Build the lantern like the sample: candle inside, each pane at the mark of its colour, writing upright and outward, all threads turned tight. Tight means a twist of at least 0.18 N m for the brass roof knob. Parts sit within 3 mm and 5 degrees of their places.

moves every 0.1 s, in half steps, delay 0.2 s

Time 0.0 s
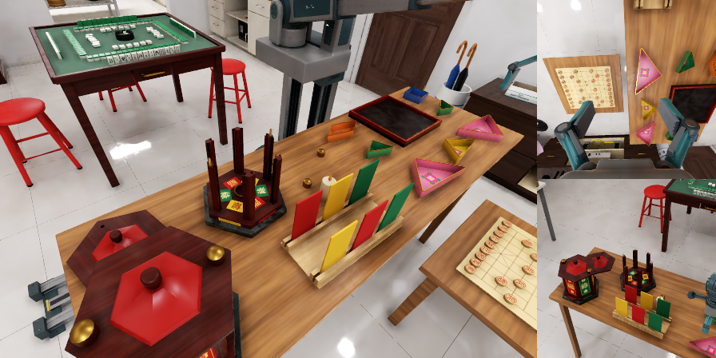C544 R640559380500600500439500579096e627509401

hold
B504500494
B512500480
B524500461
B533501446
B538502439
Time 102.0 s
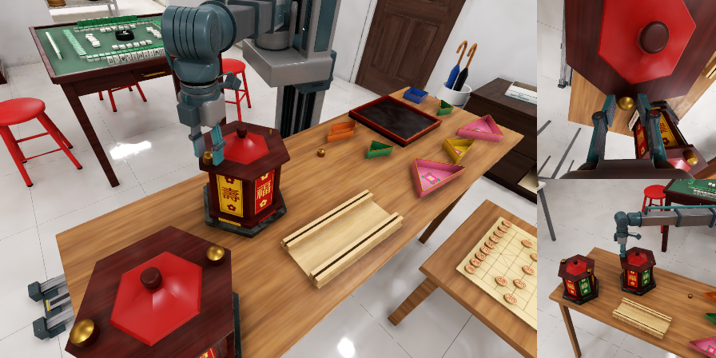C544 R471587357500600500590500456035e475534381

hold
R500500500
hold
R500500500500514500465
R500500500500536500500
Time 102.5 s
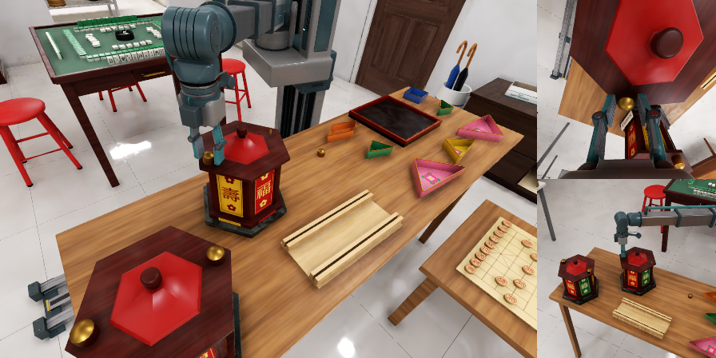C544 R471587357500600500593500464035e475534381

R500500500500570500500
R500500500500604500500
R500500500500628500500
R500500500500642500500
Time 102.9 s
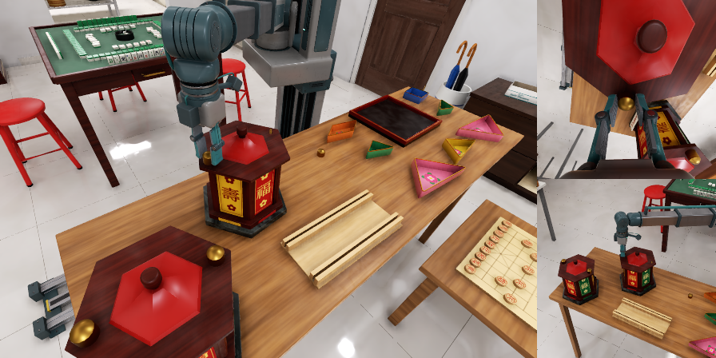C544 R471587357500600500582500443026e475534381

R500500500500646500500
R500500500500648500500
R500500500500648500500
R500500500500648500500
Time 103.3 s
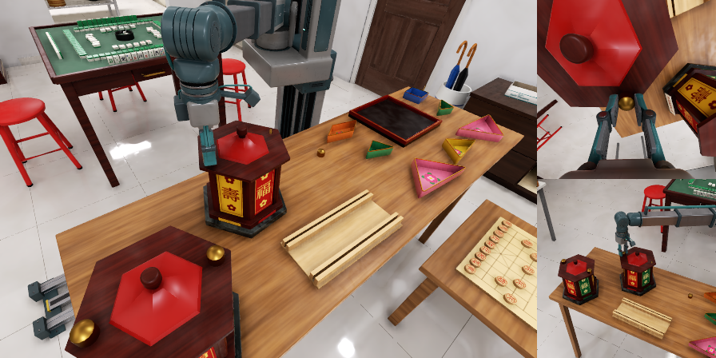C544 R471587357500600500518500402025e475534381

R500500500500648500500
R500500500500648500500
R500500500500648500500
R501500502500648500500
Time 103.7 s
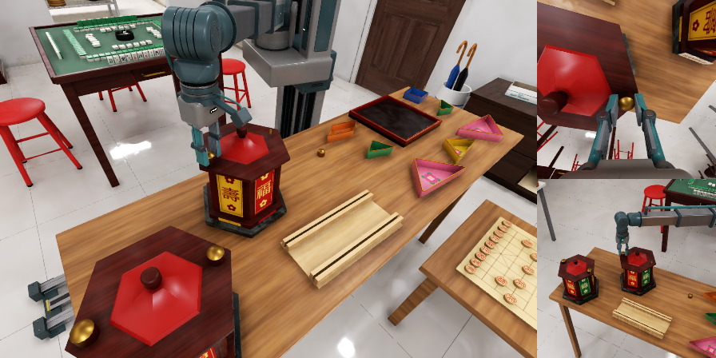C544 R471587357500600500439500421025e475534381

R501500502500648500500
R501500502500648500500
R501500502500646500500
R501500502500646500500
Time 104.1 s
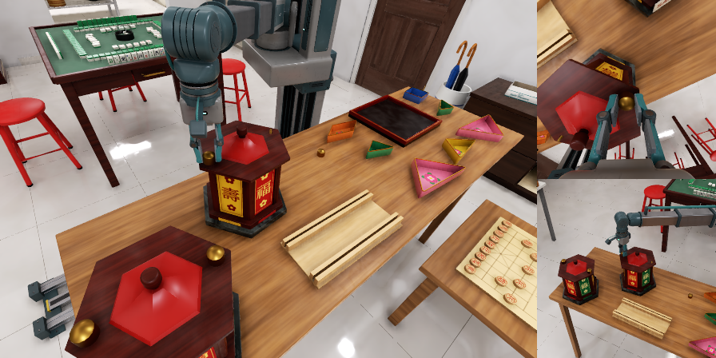C544 R471587356500600500400500493025e475534381

R501500502500648500500
R501500502500648500500
R501500502500648500500
R503500500500648500500
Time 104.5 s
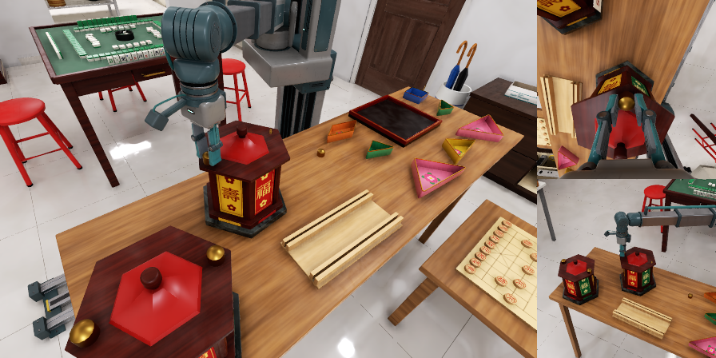C544 R470587357500600500427500569025e475534381

R503500500500648500500
R503500500500648500500
R503500500499648498500
R503500500499648498500
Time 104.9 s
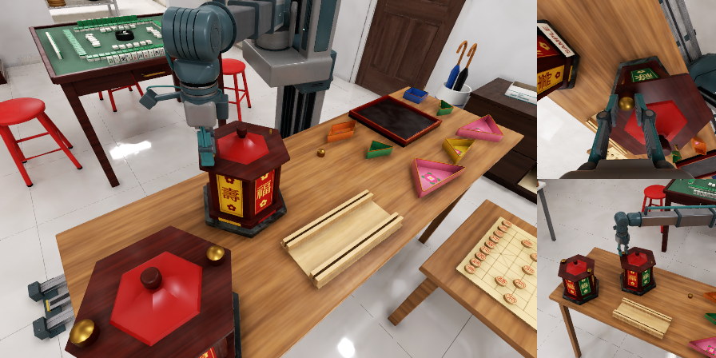C544 R470587357500600500503500600025e475534381

R503500500499648498500
R502500499500648500500
R502500499500636500500
R502500499500614500500
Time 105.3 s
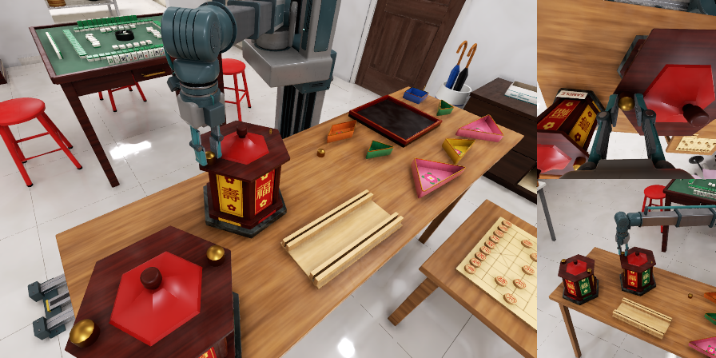C544 R470587357500600500576500565025e475534381

R502500499500568500510
R502500499500510500500
R502500499500450500500
R500500500500402500500
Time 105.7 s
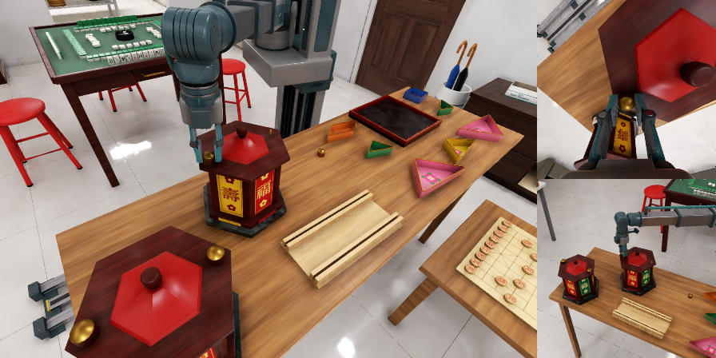C544 R471587357500600500599500512026e475534381

R500500500500372500500
R500500500500358500500
R500500500500354500500
R500500500500352500500
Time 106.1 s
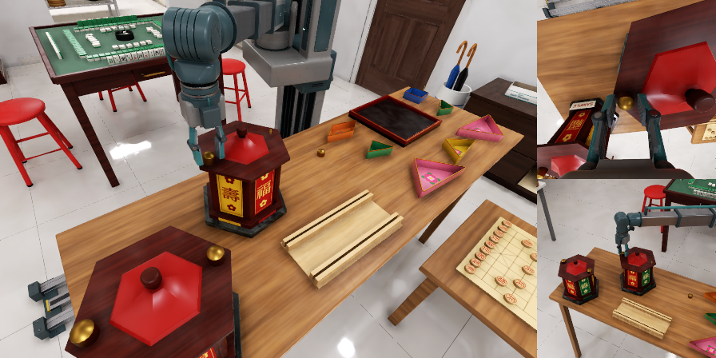C544 R471587357500600500580500561035e475534381

R500500500500352500500
R500500500500352500500
R500500500500354500500
R500500500500354500500
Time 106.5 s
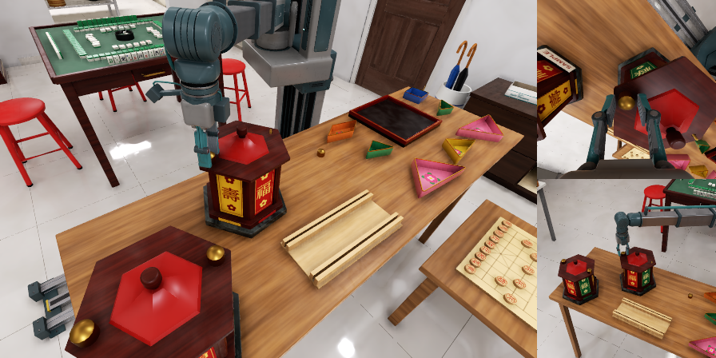C544 R471587356500600500508500600035e475534381

R500500500500352500500
R500500500500352500500
R500500500500352500500
R500500500500352500500
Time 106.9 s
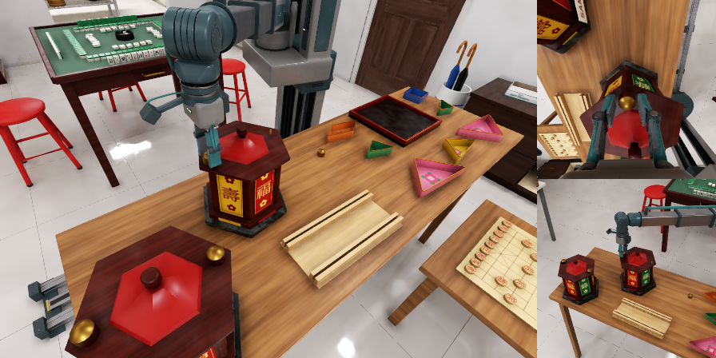C544 R471587357500600500432500573035e475534381

R500500500500352500500
R500500500500352500500
R500500500500352500500
R500500500500352500500
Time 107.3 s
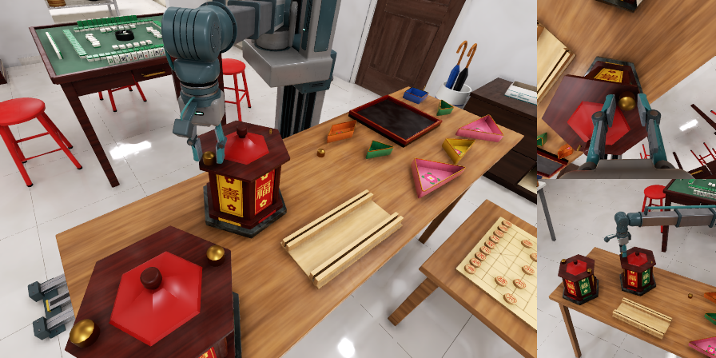C544 R471587357500600500400500498035e475534381

R500500500500352500500
R500500500500354500500
R500500500500354500500
R500500500498352501500
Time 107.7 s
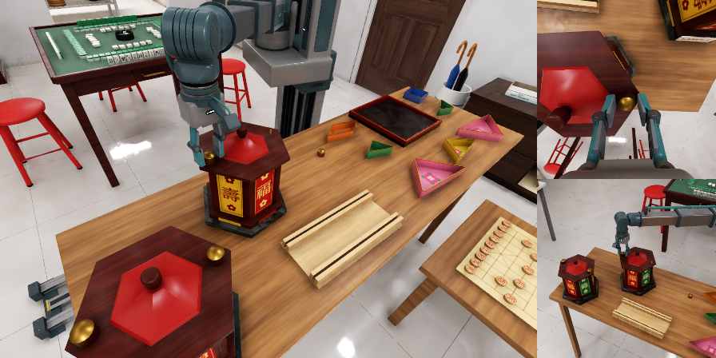C544 R471587357501600500435500424035e474534381

R500500500498352501500
R500500500498352501500
R500500500500352500500
R500500500500352500500
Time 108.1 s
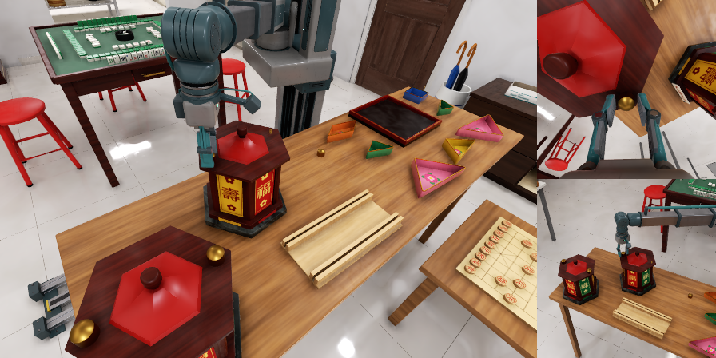C544 R471587357500600500512500401035e475534381

R500500500500364500500
R500500500500386500500
R500500500500418500500
R500500500500454500500
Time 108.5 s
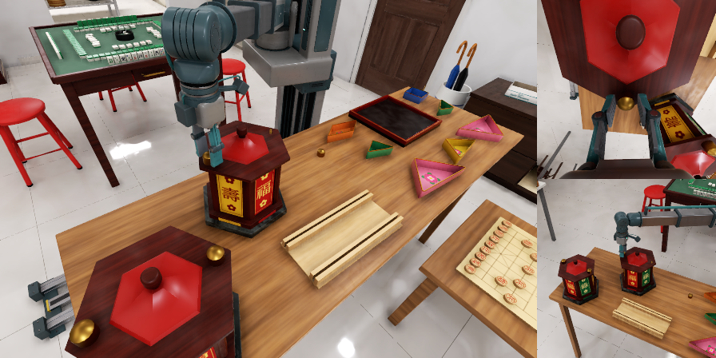C544 R471587357500600500580500440035e475534381

hold
hold
hold
hold
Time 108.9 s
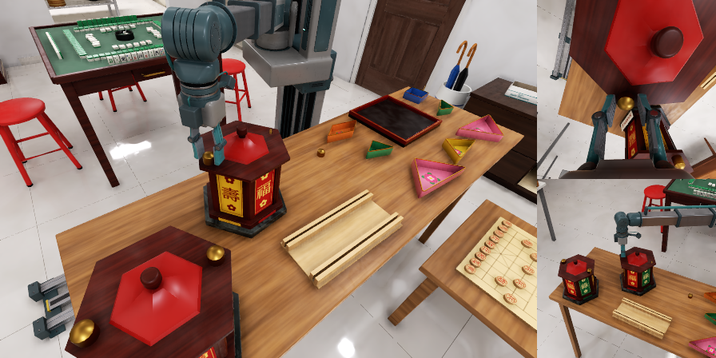C544 R471587357500600500593500464035e475534381

R500500500500524500464
R500500500500552500500
R500500500500590500500
R500500500500618500500
R500500500500636500500
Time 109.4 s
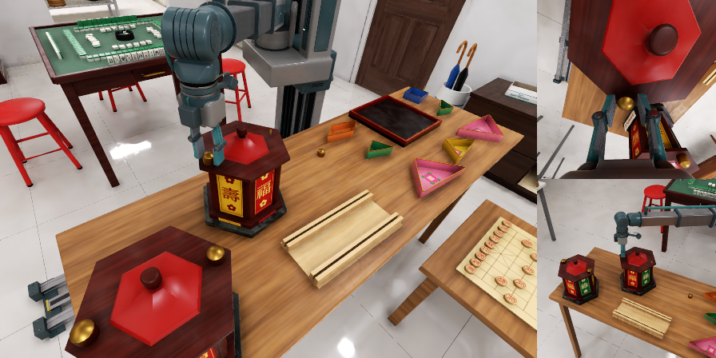C544 R471587357500600500589500455034e475534381

R500502500500644500500
R500502500500648500500
R502502499500648500500
R502502499500648500500
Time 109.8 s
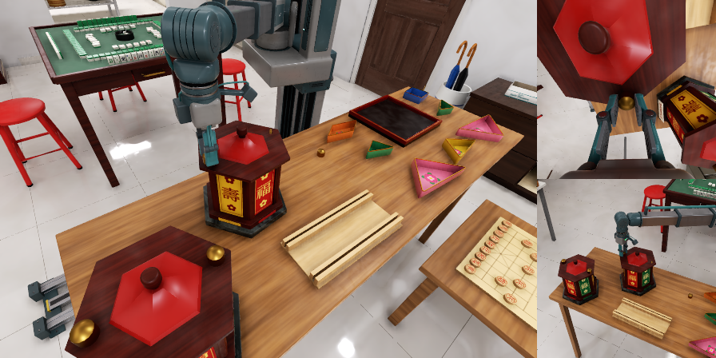C544 R471587357500600500538500408026e474534381

R502502499500648500500
R502502499500648500500
R500502500500648500500
R500502500500648500500
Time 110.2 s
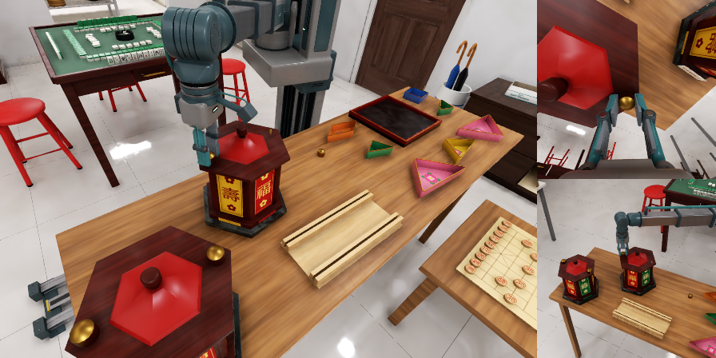C544 R471587357500600500457500410025e475534381

R500502500500648500500
R502502499500648500500
R502502499500648500500
R502502499500648500500
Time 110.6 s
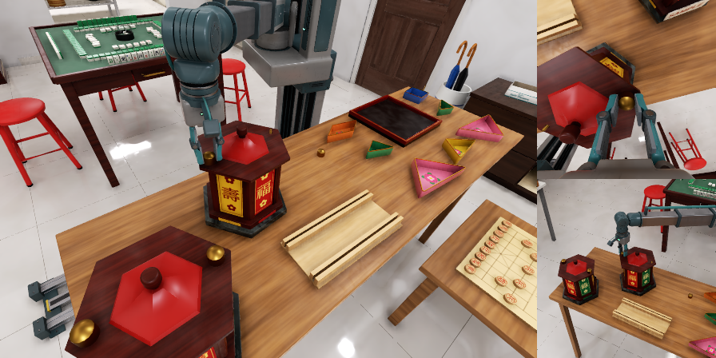C544 R471587357500600500404500472025e475534381

R500502500500648500500
R500502500500648500500
R500502500500648500500
R500502500500648500500
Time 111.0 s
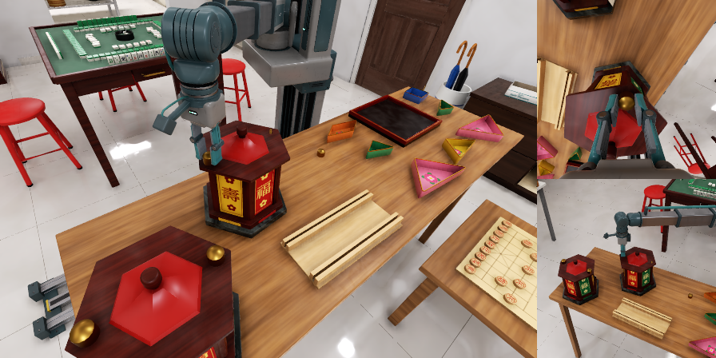C544 R471587357500600500415500552025e475534381

R502502499500648500500
R503502500500648500500
R503502500500648500500
R500502500500648500500
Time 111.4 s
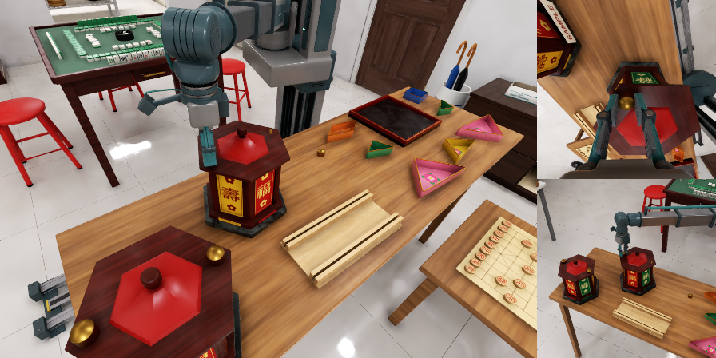C544 R471587357500600500482500598025e475534381

R500502500500646500500
R500502500500646500500
R500502500500644500500
R503502500500626500500
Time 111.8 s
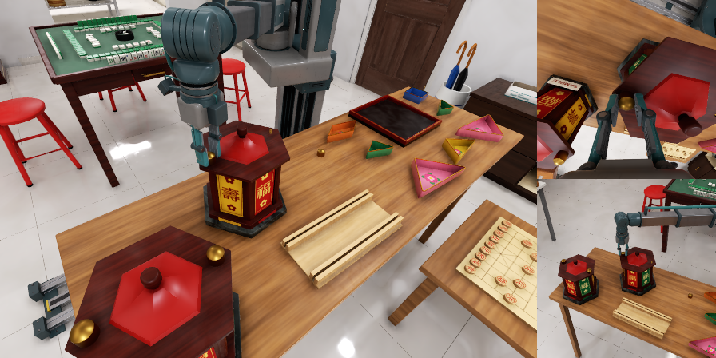C544 R471587357500600500561500579025e475534381

R503502500500598500510
R503502500500540500509
R501502502500480500500
R500500500500422500500
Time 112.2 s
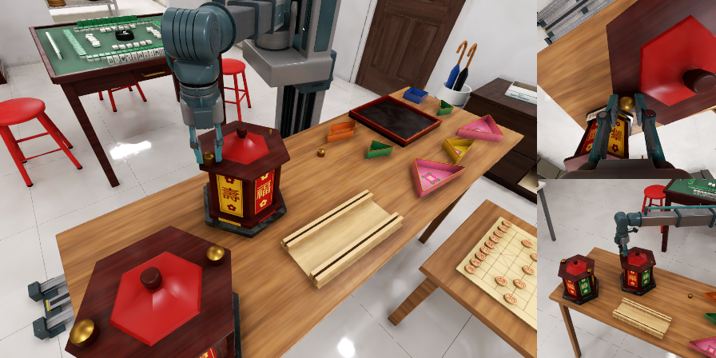C544 R471587357500600500598500518025e475534381

R497500500500384500500
R499500498500364500500
R500500500500356500500
R500500500500354500500
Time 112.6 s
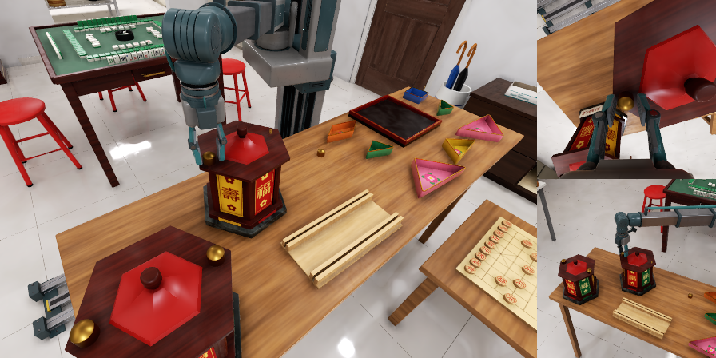C544 R471588357500600500590500544035e475535381

R500500500500352500500
R500500500500352500500
R500500500500352500500
R500500500500352500500
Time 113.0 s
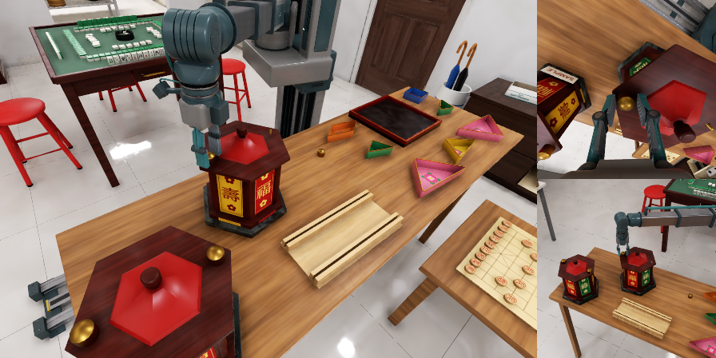C544 R471588357500600500529500596035e475535381

R500500500500352500500
R500500500500352500500
R500500500500354500500
R500500500500354500500
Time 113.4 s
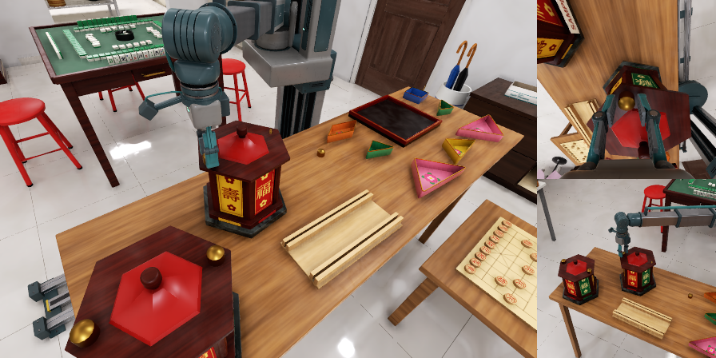C544 R471588357500600500448500586035e475535381

R500500500500352500500
R500500500500352500500
R500500500500352500500
R500500500500352500500
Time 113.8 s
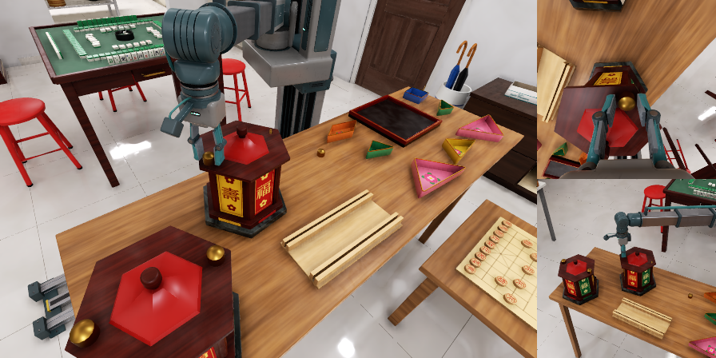C544 R471588357500600500402500519035e475535381

R500500500500352500500
R500500500500352500500
R500500500500352500500
R500500500500352500500
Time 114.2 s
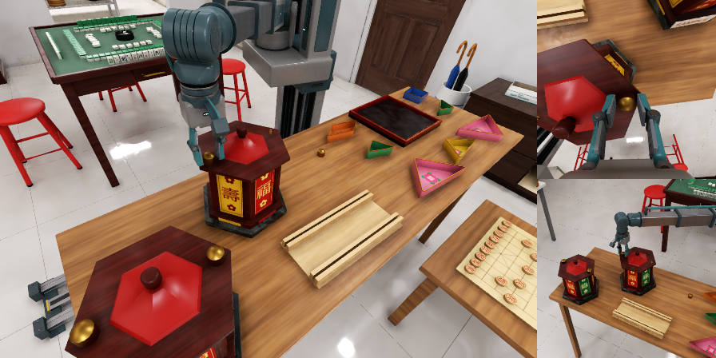C544 R471588357500600500420500440035e475535381

R500500500500354500500
R500500500500354500500
R500500500500352500500
R500500500500352500500
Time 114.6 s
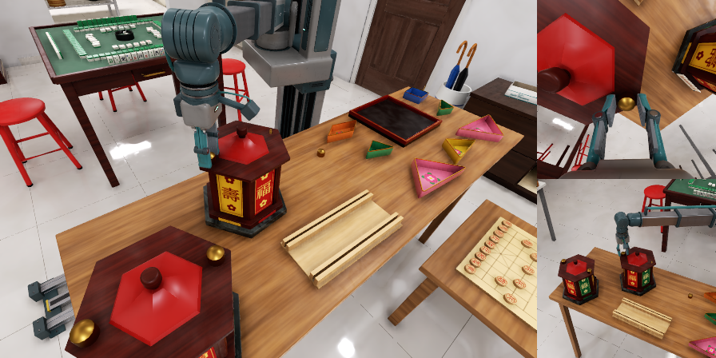C544 R471588357500600500491500400035e475535381

R500500500500356500500
R500500500500374500500
R500500500500400500500
R500500500500436500500
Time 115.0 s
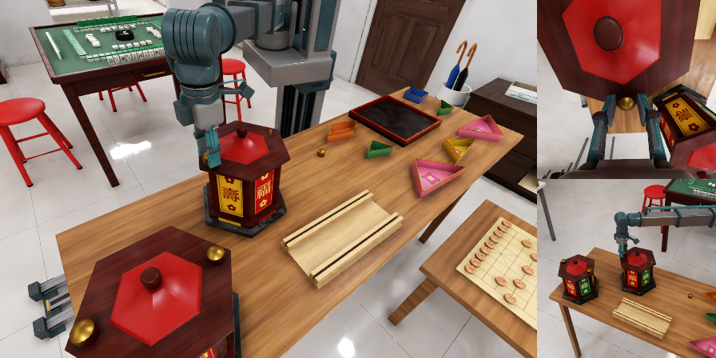C544 R471588357500600500568500426035e475535381

hold
hold
hold
hold
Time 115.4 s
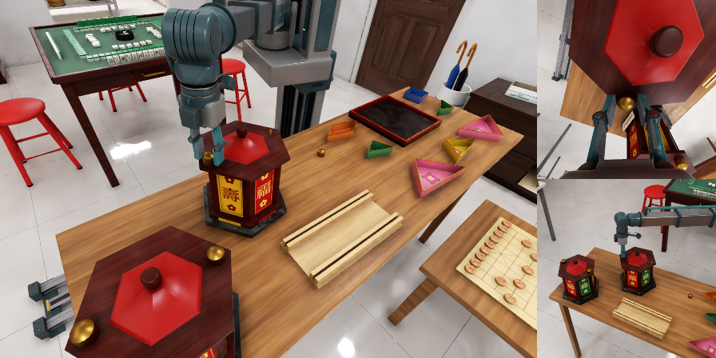C544 R471588357500600500593500464035e475535381

R500500500500524500465
R500500500500552500500
R500500500500590500500
R500500500500620500500
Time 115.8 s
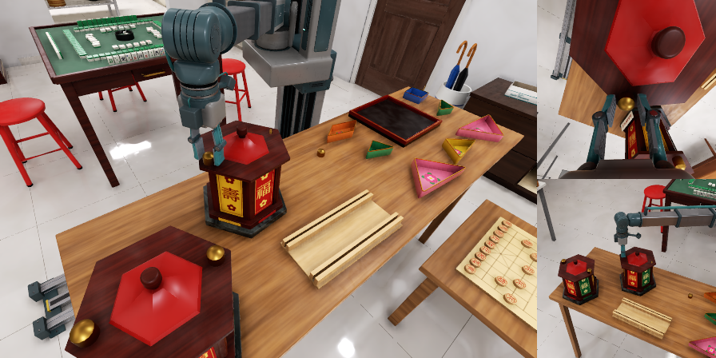C544 R471588357500600500593500462035e475535381

R502500499500638500500
R500500500500644500500
R500500500500646500500
R500500500500648500500
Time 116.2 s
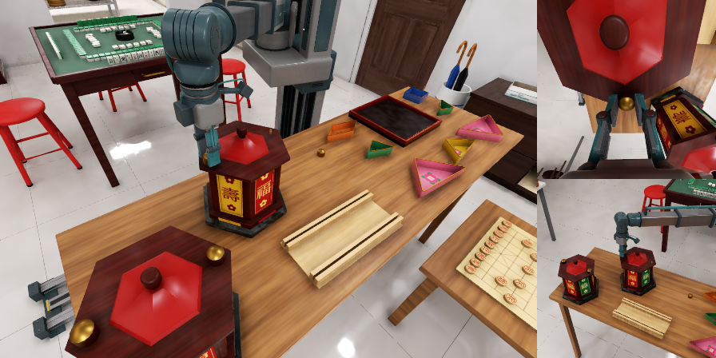C544 R471588357500600500556500417026e475535381

R500500500500648500500
R500500500500648500500
R500500500500648500500
R500500500500648500500
